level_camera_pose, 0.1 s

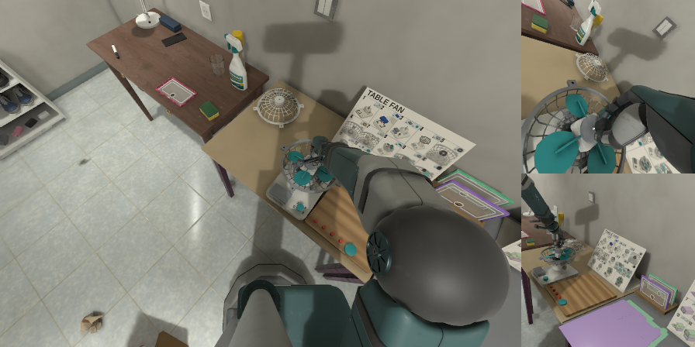R 195 669 374, 2 100 -1, 11 0 99, 23, tips 15 26 124, 21 64 125, 4 65 125. Base. Head 90 65. Camera 884, 0 91 42, 100 0 0
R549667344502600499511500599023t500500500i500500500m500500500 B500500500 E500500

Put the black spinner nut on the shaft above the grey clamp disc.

R548669344502600500511499599009t501515496i499490497m500496499
